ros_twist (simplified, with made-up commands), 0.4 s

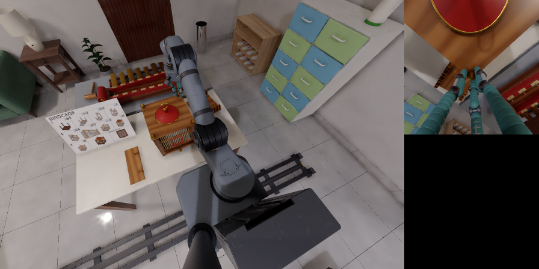R 700 1 284, 0 1 -100, 4 100 1, 23. Base. Camera 0 141 963, 45 -20 -87, -41 -91 0

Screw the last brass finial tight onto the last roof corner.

twist: {linear: {x: 0.000, y: -0.002, z: -0.001}, angular: {x: -0.02, y: 0.04, z: -2.12}}
gripper: {position: 0.014}
cmd_vel: {linear: {x: 0.000, y: 0.000}, angular: {z: 0.000}}
